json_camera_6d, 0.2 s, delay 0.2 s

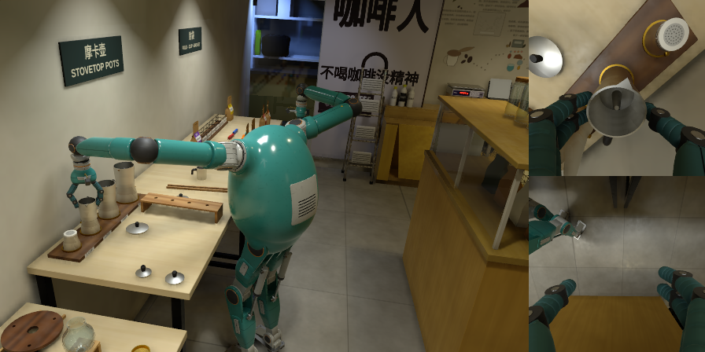R 194 -242 2206, -4 92 38, 11 -38 92, 100, tips 0 -60 145, 12 58 146, -12 58 147. L -694 103 1560, -6 92 39, -85 16 -50, 57, tips 0 38 145, 12 -36 146, -12 -36 147. Base. Camera 1734, 5 -92 -39
{"right": {"position": [0.194, -0.242, 2.206], "rotation": [-0.993, -0.078, 0.089, 0.112, -0.379, 0.919], "gripper": 0.100, "thumb": [0.000, -0.060, 0.145], "index": [0.012, 0.058, 0.146], "middle": [-0.012, 0.058, 0.147]}, "left": {"position": [-0.694, 0.103, 1.560], "rotation": [0.521, 0.362, -0.773, -0.852, 0.161, -0.498], "gripper": 0.057, "thumb": [0.000, 0.038, 0.145], "index": [0.012, -0.036, 0.146], "middle": [-0.012, -0.036, 0.147]}, "base": [0.000, 0.000, 0.000]}

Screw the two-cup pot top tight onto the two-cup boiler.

{"right": {"position": [0.193, -0.242, 2.206], "rotation": [-0.993, -0.078, 0.089, 0.112, -0.379, 0.919], "gripper": 0.101, "thumb": [0.000, -0.060, 0.146], "index": [0.012, 0.058, 0.146], "middle": [-0.012, 0.058, 0.146]}, "left": {"position": [-0.695, 0.107, 1.563], "rotation": [0.402, 0.377, -0.834, -0.914, 0.115, -0.389], "gripper": 0.042, "thumb": [0.000, 0.013, 0.139], "index": [0.012, -0.016, 0.142], "middle": [-0.012, -0.017, 0.143]}, "base": [0.000, 0.000, 0.000]}
